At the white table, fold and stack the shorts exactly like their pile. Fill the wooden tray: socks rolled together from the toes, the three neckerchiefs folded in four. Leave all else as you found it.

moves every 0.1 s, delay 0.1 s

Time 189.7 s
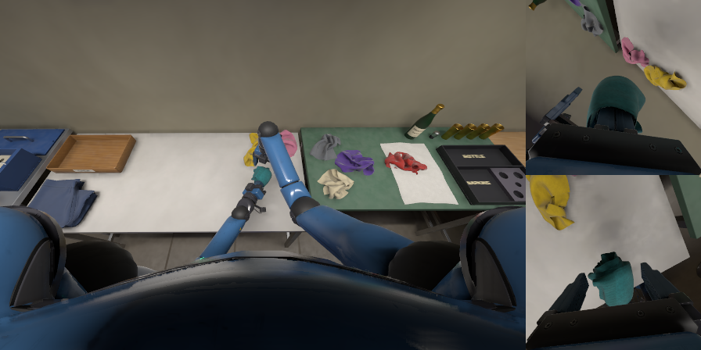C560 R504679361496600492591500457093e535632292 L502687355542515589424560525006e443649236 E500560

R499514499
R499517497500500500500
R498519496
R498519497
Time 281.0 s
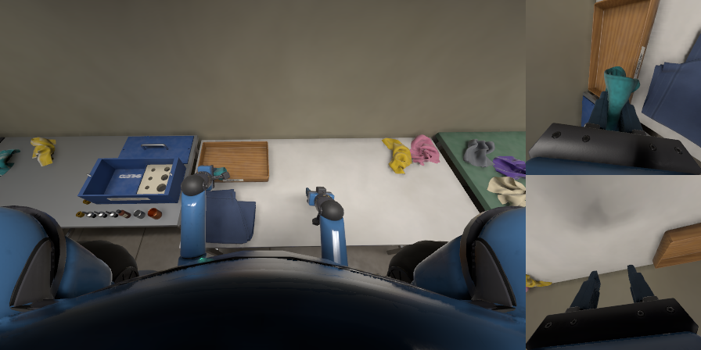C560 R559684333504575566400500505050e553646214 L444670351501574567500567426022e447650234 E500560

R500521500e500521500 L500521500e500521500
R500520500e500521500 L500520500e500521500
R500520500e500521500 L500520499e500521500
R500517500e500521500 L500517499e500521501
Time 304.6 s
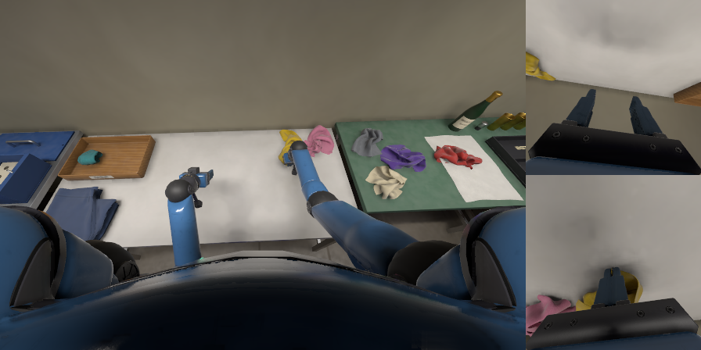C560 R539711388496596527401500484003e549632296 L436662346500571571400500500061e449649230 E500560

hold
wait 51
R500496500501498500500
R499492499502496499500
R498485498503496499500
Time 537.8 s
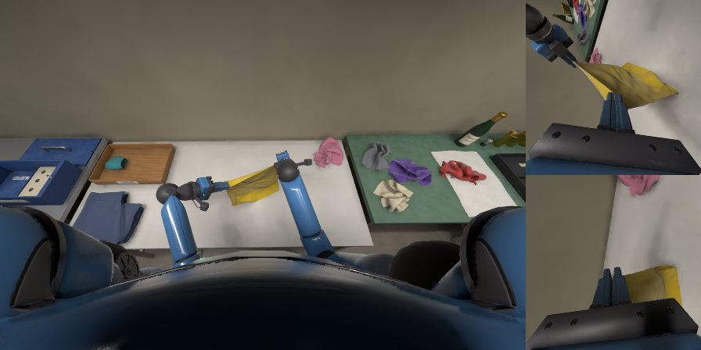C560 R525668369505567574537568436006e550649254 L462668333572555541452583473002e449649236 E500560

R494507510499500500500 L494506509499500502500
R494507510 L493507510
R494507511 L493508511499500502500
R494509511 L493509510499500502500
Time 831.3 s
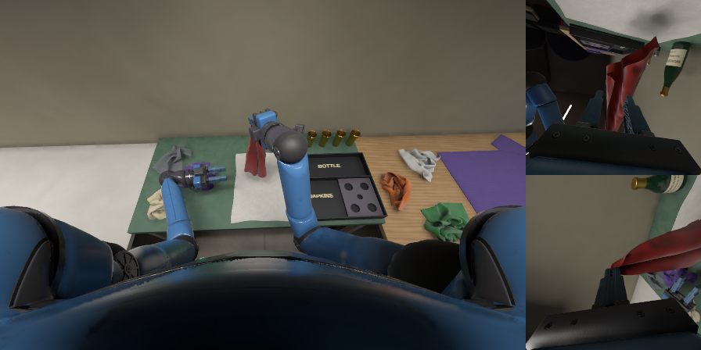C561 R492599358459540582518592465001e537643273 L460665346598511519481500598038e437647263 E500560

L507500501500502499495
L509500502500503499500
L510501502500503499497
L512501502500503499500
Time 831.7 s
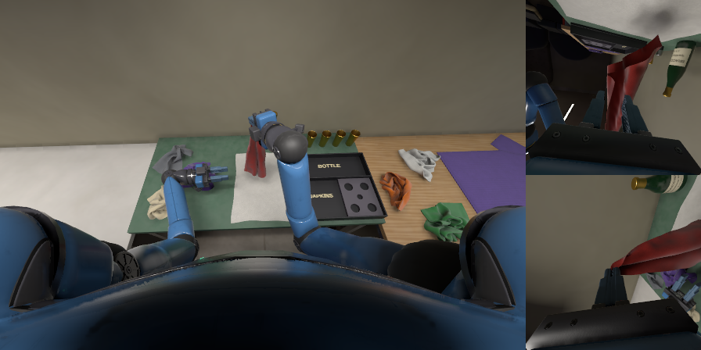C560 R492599358459540582518592465001e537643273 L463665346598509515485500599031e437646265 E500560

L512501502500502499500
L513501502500502499500
L513501502500503499497
L513501502500503499500
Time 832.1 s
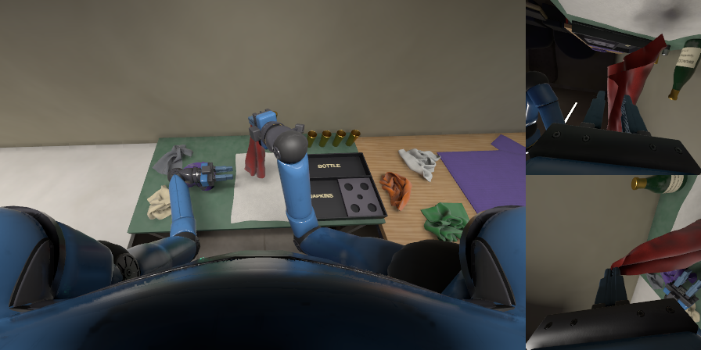C560 R492599358459540582518592465001e537643273 L469666347599508512488500599028e438646267 E500560

L514501502500502499500
L513501502501502499500
L512501502501503499497
L511501502500503499500
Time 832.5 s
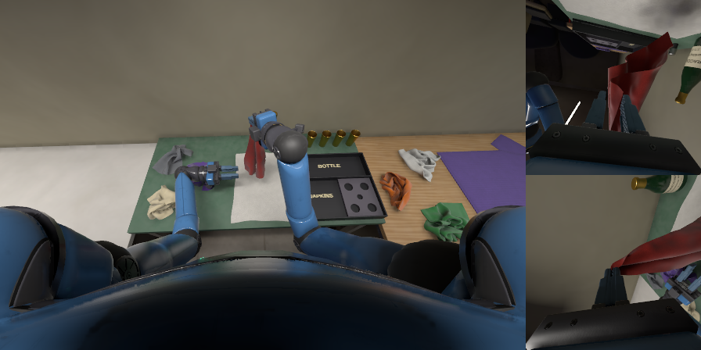C561 R492599358459540582518592465001e537643273 L474666348599506508492500600028e439646269 E500560

L511500502500502499500
L509500502500502499500
L508501501500502499500
hold
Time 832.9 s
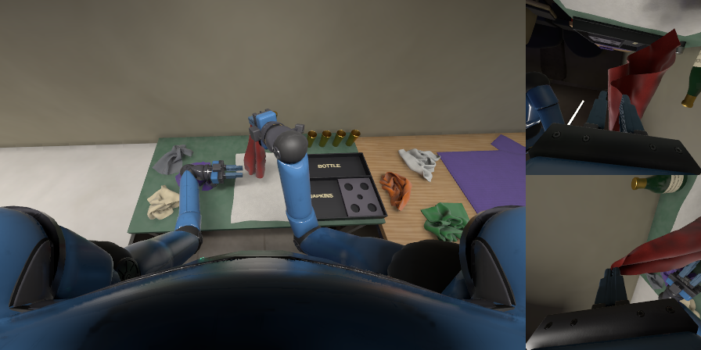C560 R492599358459540582518592465001e537643273 L479666349600504504496500600025e439645272 E500560

L501500500
hold
hold
hold
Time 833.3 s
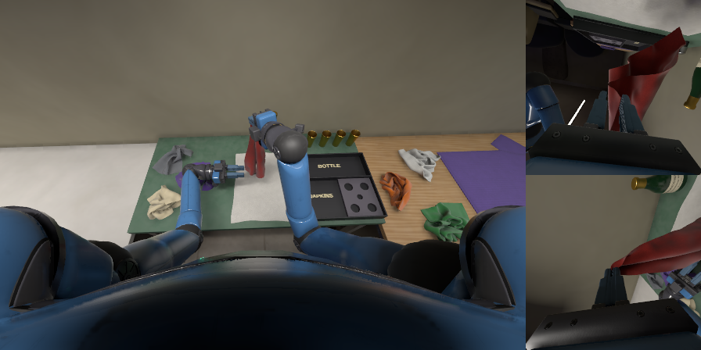C560 R492599358459540582518592465001e537643273 L480667349600504503497500600025e439645272 E500560

hold
hold
hold
hold
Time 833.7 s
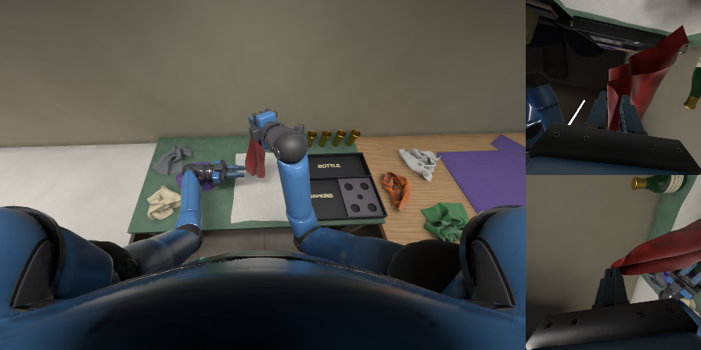C561 R492599358459540582518592465001e537643273 L480667349600504503497500600025e439645272 E500560

hold
hold
hold
hold
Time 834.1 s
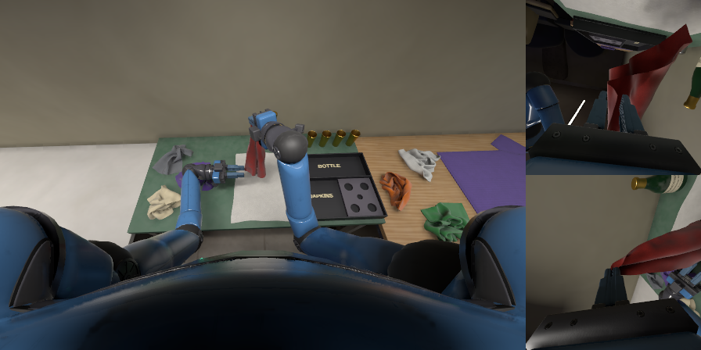C560 R492599358459540582518592465001e537643273 L480667349600504503497500600025e439645272 E500560

hold
hold
hold
L502499500
L504500500
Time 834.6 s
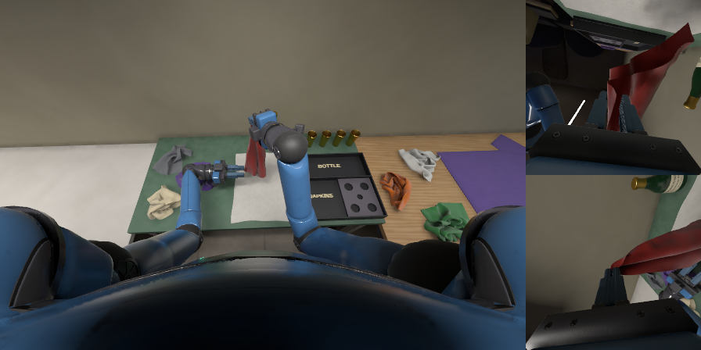C561 R492599358459540582518592465001e537643273 L480667349600504503497500600025e439645272 E500560

L508500500
L510501500
L511501500
L510500500
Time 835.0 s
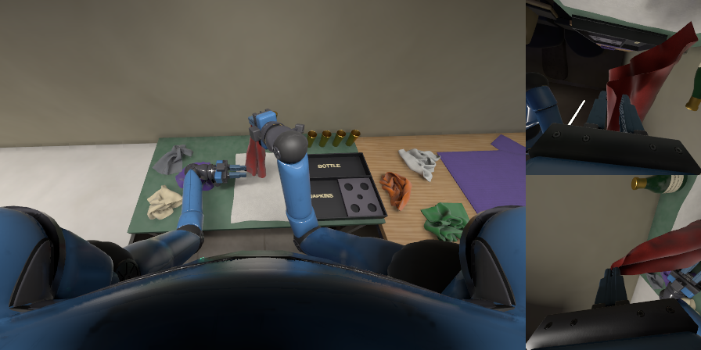C561 R492599358459540582518592465001e537643273 L483667350600504503497500600025e441645272 E500560

L508500500
L506500500
hold
hold
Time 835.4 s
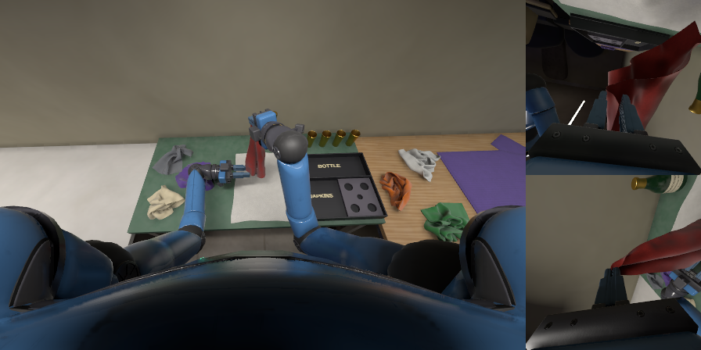C560 R492599358459540582518592465001e537643273 L486667350600504503497500600025e441645271 E500560

hold
hold
hold
hold
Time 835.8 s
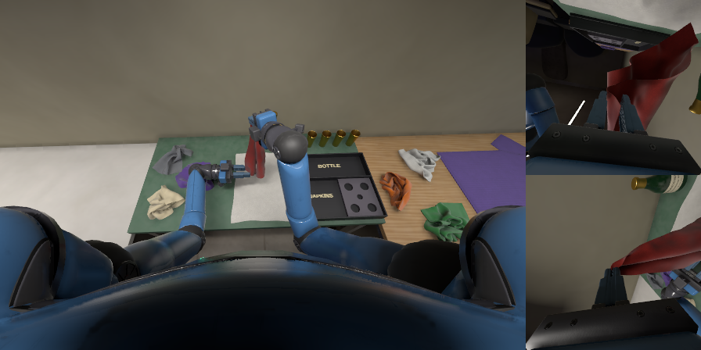C561 R492599358459540582518592465001e537643273 L486667350600504503497500600025e441645271 E500560

L500500499500501500487
hold
L500500500500500500500
hold
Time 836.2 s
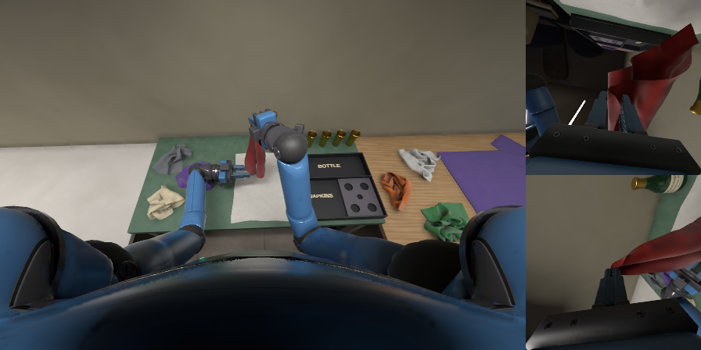C561 R492599358459540582518592465001e537643273 L486667349600504503497500600025e441645272 E500560

hold
hold
hold
hold
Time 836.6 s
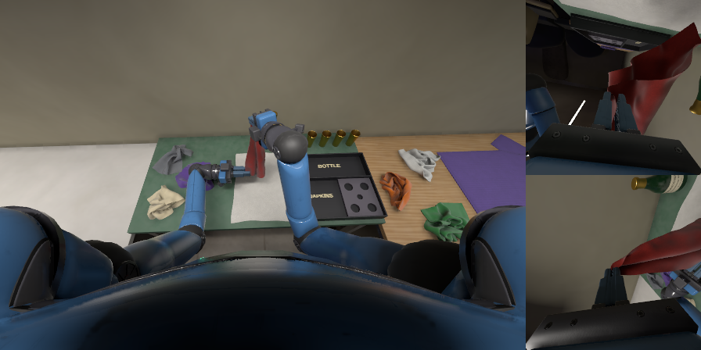C560 R492599358459540582518592465001e537643273 L486667350600504503497500600012e441645272 E500560

L500499500500500500494
L500499500500500500488
hold
hold
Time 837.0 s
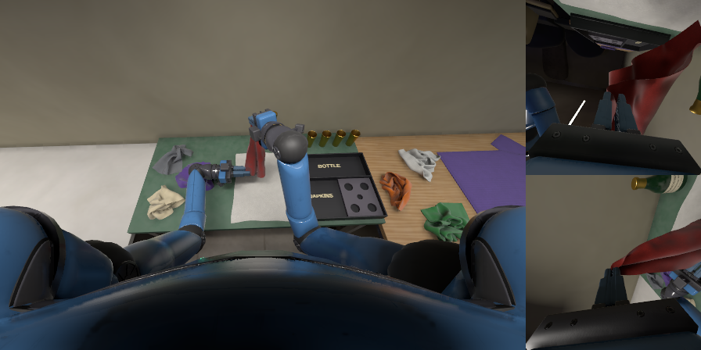C561 R492599358459540582518592465001e537643273 L486667350600504503497500600010e441645272 E500560

hold
hold
hold
hold
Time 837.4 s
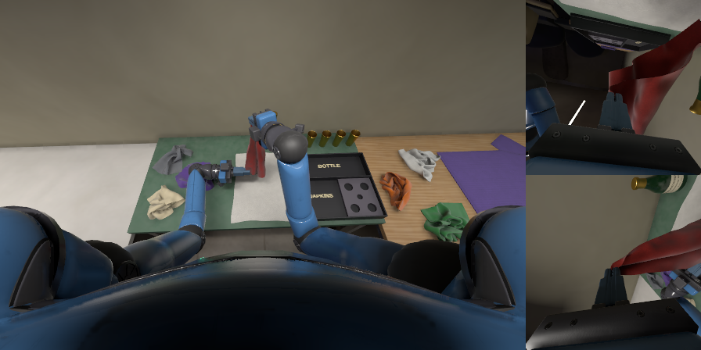C560 R492599358459540582518592465001e537643273 L486667350600504503497500600002e441645272 E500560

hold
hold
hold
hold
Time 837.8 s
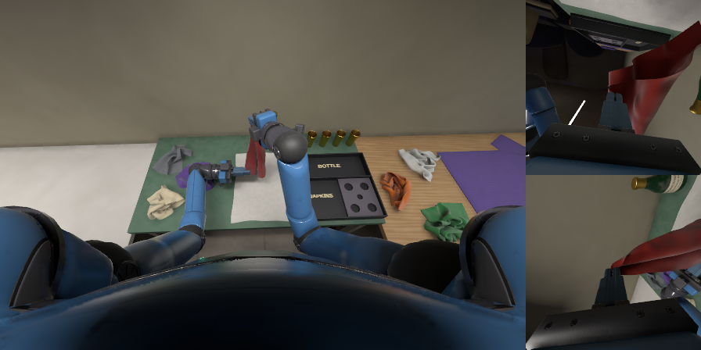C561 R492599358459540582518592465001e537643273 L486667350600504503497500600002e441645272 E500560

L501500499
hold
hold
hold
R501499500500499500500 L499498500503499503500
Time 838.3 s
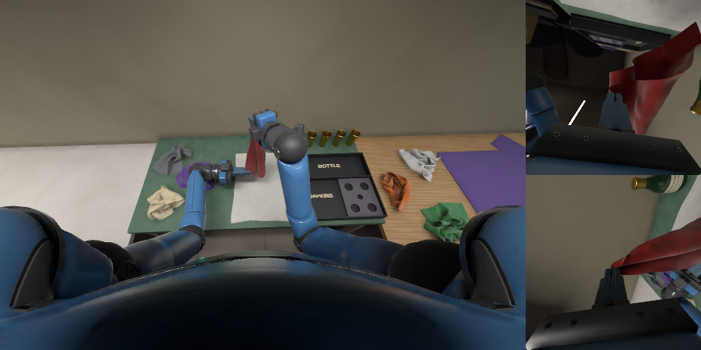C560 R492599358459540582518592465001e537643273 L487667349600504503497500600002e441645271 E500560

R503499500500498500500 L498498500506497507500
R506498500500498500500 L496497501507496508500
R509497500500497499500 L494495501507496507500
R511497501 L493493501507497508500
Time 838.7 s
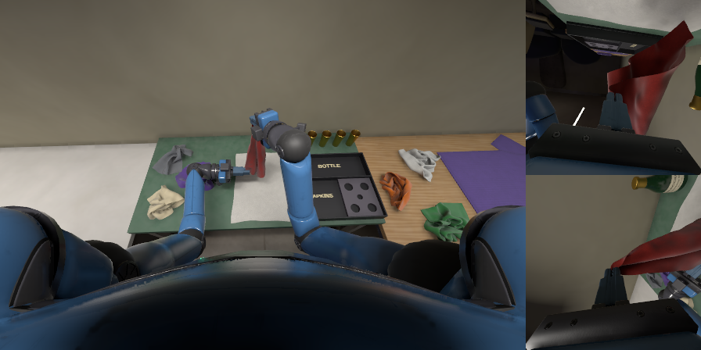C561 R494598358457540581519592465001e539643274 L485666350599513508493491599002e442646267 E500560

R513497501499498500500 L492492503507497508500
R515497501499497500500 L490491503506496508500
R516497502500497500500 L489490503506496507500
R517498502500498500500 L489488503507497507500
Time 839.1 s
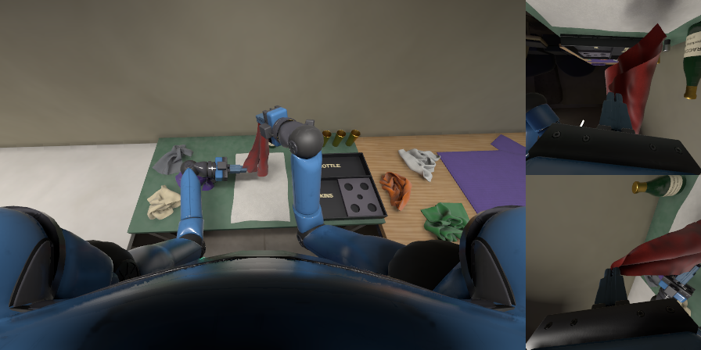C561 R500597359454541579521591465001e542642276 L481663351596524515490480597002e442647264 E500560

R517499501500498500500 L489487503507497508500
R517499501500498499500 L489486503507496508500
R517500501500498499500 L489485503507496507500
R516501501500497500500 L489485504507497507500
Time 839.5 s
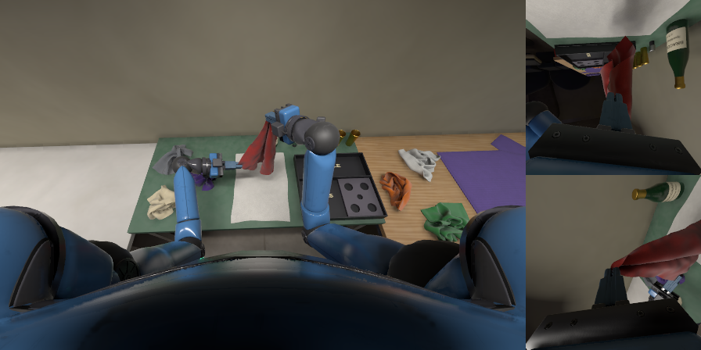C560 R507597360452541577523591465001e546642277 L476657352592533523487469594002e442648262 E500560

R515501500499497500500 L490485504507497508500
R514502501499498500500 L491484504507497508500
R513502501500498500500 L492485503507496508500
R512502500500498500500 L493486503507496508500
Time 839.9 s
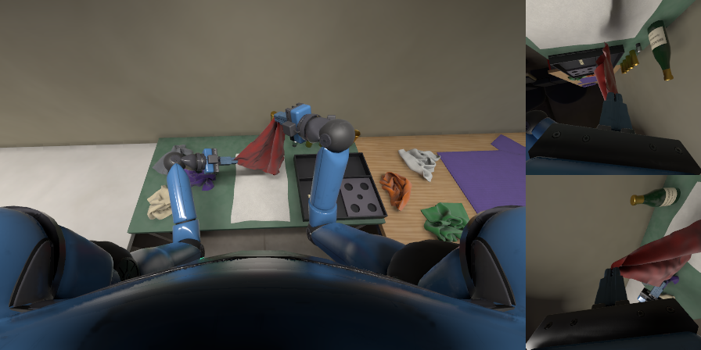C561 R513598360449542575524591465001e549642278 L472651354587539530487459590002e442648261 E500560

R511502500500497499500 L494488502507497507500
R509503500500497499500 L495488502507497508500
R509504500500497500500 L495488502507496508500
R509505500499497500500 L494487502507496508500
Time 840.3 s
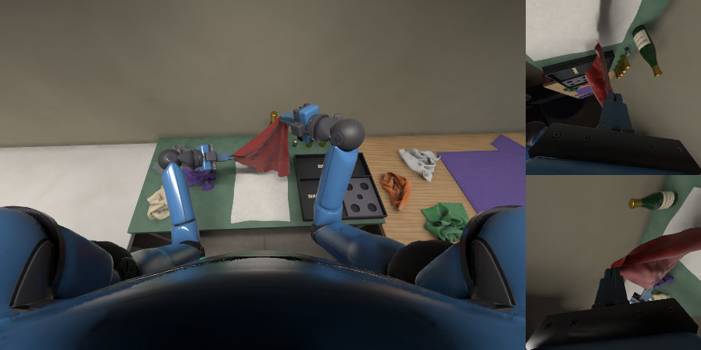C560 R518599360446543573526591467001e553643277 L469645355579547541489447584002e442648260 E500560

R510506500499497500500 L494486502507496509500
R510507500500497500500 L494485503508496509500
R510508500500497500500 L494484503508496508500
R509509500500496499500 L493482502508496508500
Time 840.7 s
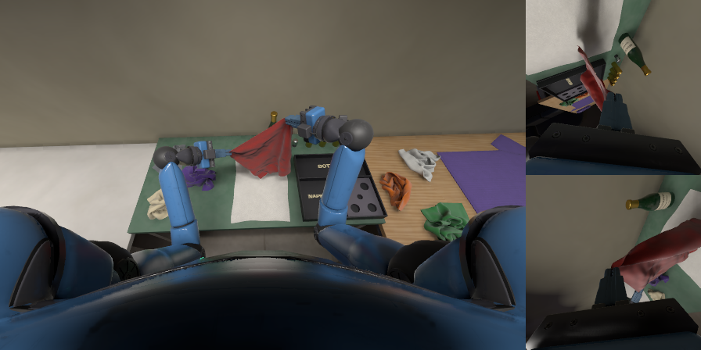C561 R523602360442543570528590467001e556644276 L466639356569551551491436577002e443648259 E500560

R509510500500496499500 L493481502507496509500
R509511500499497499500 L494481503507496509500
R508511500499497500500 L496481503508496508500
R507512499500497500500 L497482502508496508500
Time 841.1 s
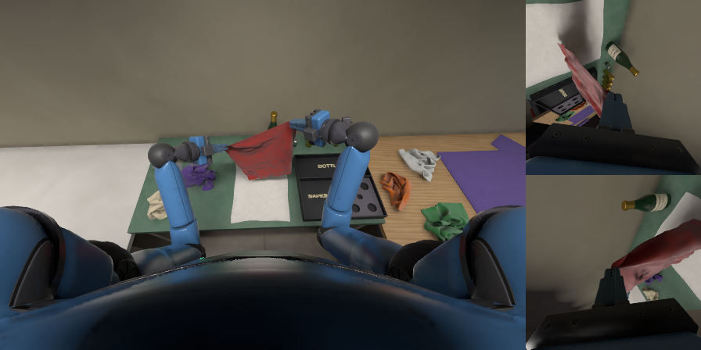C560 R527607360439544566531590468001e558644274 L464630358559554561496427569002e443648260 E500560

R506512499500497499500 L497482502507496509500
R504511499500497499500 L497482502507496509500
R503510499499497500500 L498484501508497508500
R503509500499497500500 L499486502508497508500
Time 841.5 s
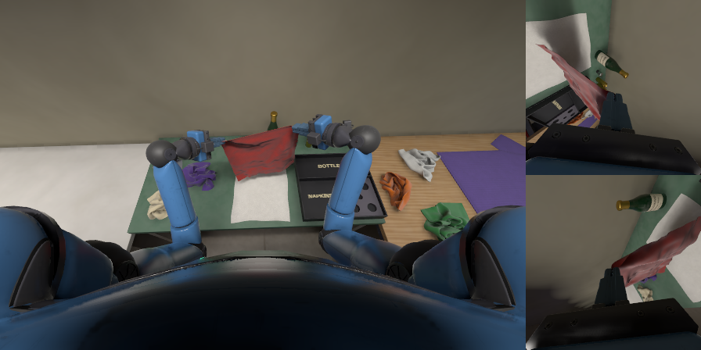C560 R529612360436545563533589469001e559645271 L462623358548553570502420560002e443648261 E500560

R502508500500497500500 L500487502508496509500
R502507500500497499500 L500489501507496509500
R501506499500496499500 L500491500507496508500
R501504499500496500500 L500493500508496508500
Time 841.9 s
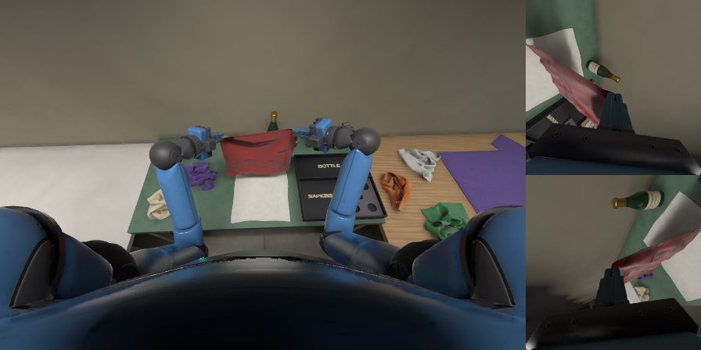C561 R530615360434546559535589470001e559645270 L462617359537551578510414551002e445648260 E500560

R501502500499497500500 L500496500507496508500
R500500500 L500498500505498505500
L501499500502499502500
L500500500
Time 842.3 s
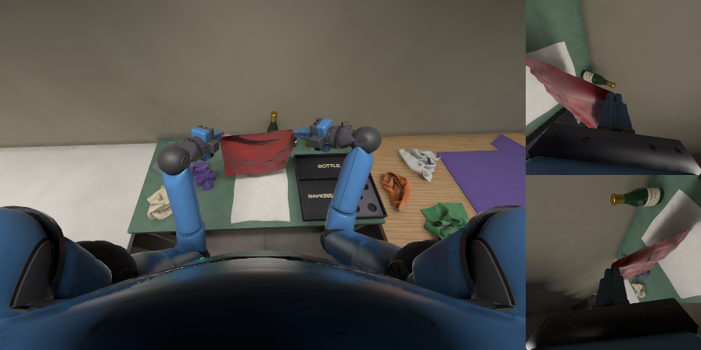C560 R530616360432546556536589471001e560645271 L462616359529547583516412544002e446648257 E500560

hold
hold
hold
hold
